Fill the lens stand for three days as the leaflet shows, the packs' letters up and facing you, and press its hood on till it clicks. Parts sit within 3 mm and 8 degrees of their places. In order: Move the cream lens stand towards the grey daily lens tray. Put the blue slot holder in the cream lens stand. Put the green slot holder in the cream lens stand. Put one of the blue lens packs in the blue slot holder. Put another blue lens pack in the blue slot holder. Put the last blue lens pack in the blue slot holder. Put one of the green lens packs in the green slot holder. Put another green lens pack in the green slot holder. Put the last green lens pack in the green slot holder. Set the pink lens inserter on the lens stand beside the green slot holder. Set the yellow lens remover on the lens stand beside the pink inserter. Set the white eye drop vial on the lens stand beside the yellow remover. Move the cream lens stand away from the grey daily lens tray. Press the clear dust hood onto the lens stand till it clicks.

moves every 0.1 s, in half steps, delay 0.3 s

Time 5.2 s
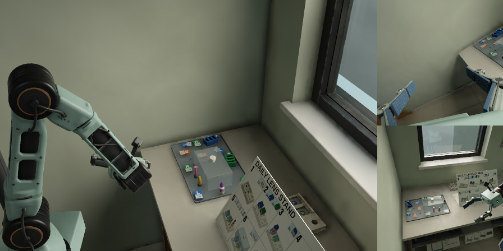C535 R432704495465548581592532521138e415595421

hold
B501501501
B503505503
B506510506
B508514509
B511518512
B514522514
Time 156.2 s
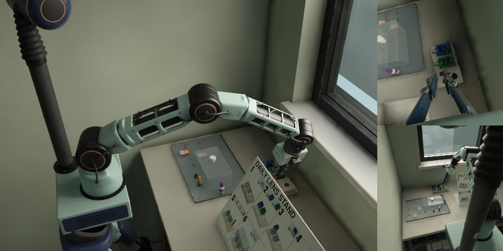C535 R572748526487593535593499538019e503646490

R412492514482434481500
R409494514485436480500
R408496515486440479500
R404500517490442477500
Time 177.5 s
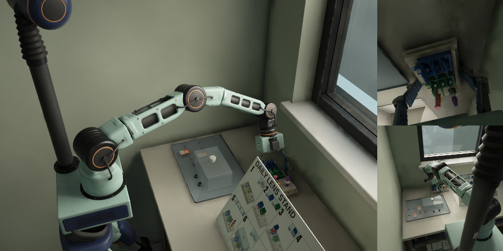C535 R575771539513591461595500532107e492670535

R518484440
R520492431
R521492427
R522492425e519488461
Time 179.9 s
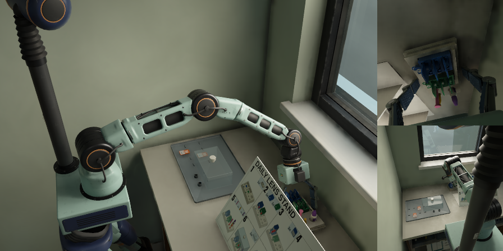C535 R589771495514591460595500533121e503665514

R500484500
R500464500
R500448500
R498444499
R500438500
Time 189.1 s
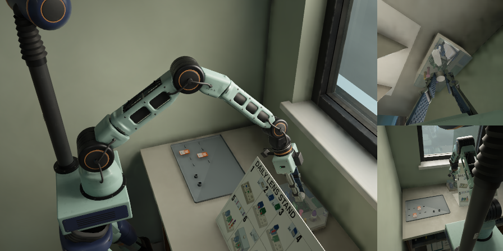C535 R587749495537591483544499590024e492631502

R499510502
R499514502
R499518502
R499522502
R499524502
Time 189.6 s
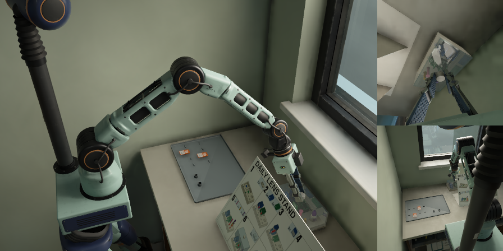C535 R587749495537591483544499590024e492632502

hold
R499526502
hold
hold
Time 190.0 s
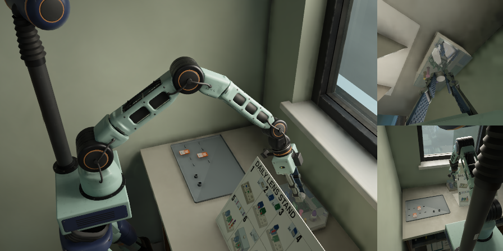C535 R587749495538591482544499590024e492632503

R497510503
R497500503500500500500
R497498503
R499496502
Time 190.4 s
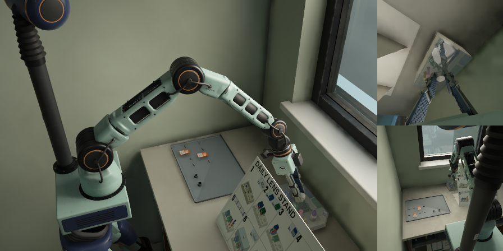C535 R587749495538591482544499590024e492632503

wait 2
R499498502500500500513
hold
R499498502
hold
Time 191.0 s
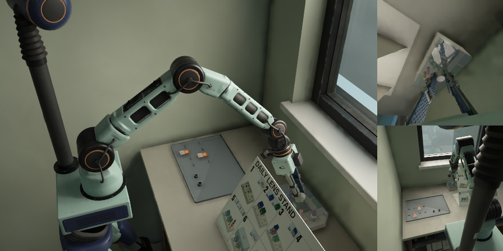C535 R587749495538591482544499590024e492631503

R500494500
R500480500
R500464500
R501450498
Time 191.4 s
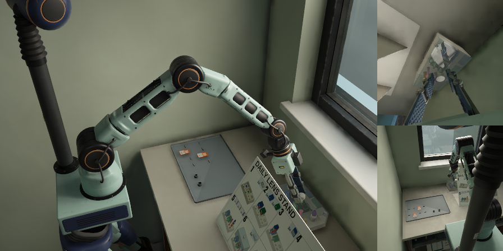C535 R587749496538591482544499590038e491631503

R501440498502500501522
R500434500
R500432500500500500540
R502434501500500500536
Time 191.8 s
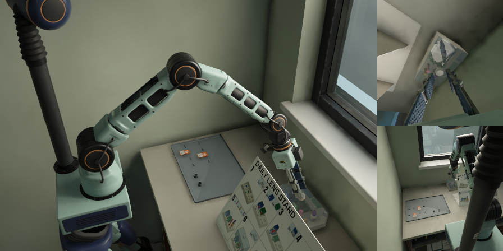C535 R587741496538591482544499590038e489627502

R502446501
R500464500499500502500
R500480500
R501492498
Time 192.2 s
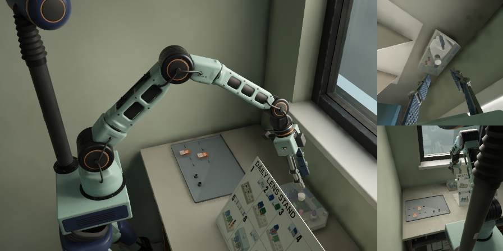C535 R587727496538591483544499590070e484621499

hold
hold
hold
hold
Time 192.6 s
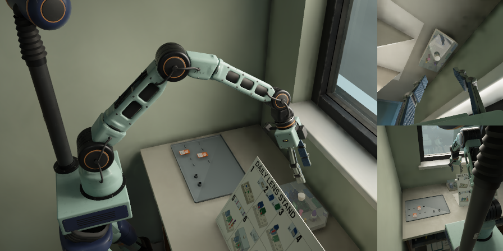C535 R587721496538591482544499590080e482619499

hold
hold
hold
hold
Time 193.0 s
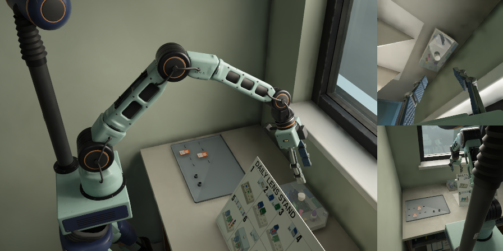C535 R587721495538591482544499590080e482619499

hold
hold
hold
hold
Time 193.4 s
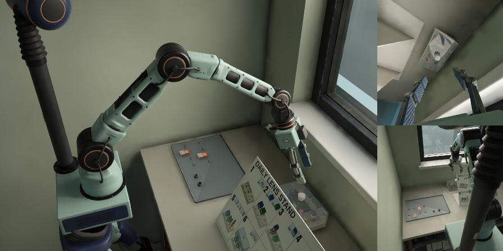C535 R587721495538591482544499590080e483619499

done
